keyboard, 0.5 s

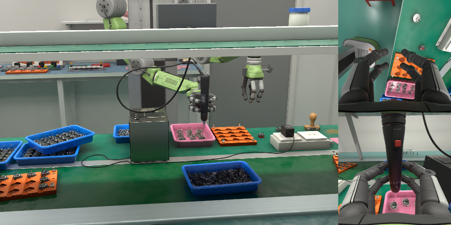R 132 370 1389, 8 1 -100, -100 -1 -8, 23, tips 18 -19 146, 18 21 146, -18 20 146, -18 -18 146. L 357 388 1571, 0 100 0, 25 0 -97, 27, tips 18 22 147, 18 -21 147, -18 -21 147, -18 21 147. Base. Camera 525, 0 27 96, 100 1 0

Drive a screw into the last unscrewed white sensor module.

R> f15 x15
